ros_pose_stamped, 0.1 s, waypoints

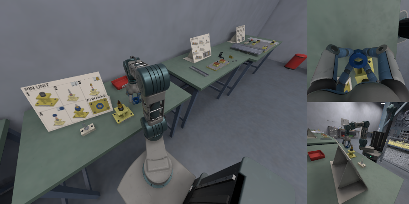R 456 -208 92, 0 1 -100, -36 93 1, 43, tips 0 -30 155, 32 0 157, 0 32 157, -31 0 156. Base. Camera -6 104 628, 47 -51 -72, -74 -68 0
pose: {position: {x: 0.4559, y: -0.2084, z: 0.0918}, orientation: {x: 0.182, y: -0.983, z: -0.003, w: 0.001}}
gripper: {position: 0.0434}
thumb: {thumb_x: 0.0000, thumb_y: -0.0300, thumb_z: 0.1553}
index: {index_x: 0.0316, index_y: 0.0000, index_z: 0.1567}
middle: {middle_x: 0.0000, middle_y: 0.0324, middle_z: 0.1569}
ring: {ring_x: -0.0306, ring_y: 0.0000, ring_z: 0.1563}
base: {forward: 0.0000, left: 0.0000, turn_left: 0.000}

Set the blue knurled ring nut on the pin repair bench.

pose: {position: {x: 0.4530, y: -0.2236, z: 0.0352}, orientation: {x: 0.140, y: -0.990, z: -0.001, w: -0.001}}
gripper: {position: 0.0290}
thumb: {thumb_x: 0.0000, thumb_y: -0.0090, thumb_z: 0.1462}
index: {index_x: -0.0104, index_y: -0.0020, index_z: 0.1308}
middle: {middle_x: 0.0000, middle_y: -0.0105, middle_z: 0.1300}
ring: {ring_x: 0.0104, ring_y: -0.0020, ring_z: 0.1303}
base: {forward: -0.0001, left: 0.0000, turn_left: 0.000}
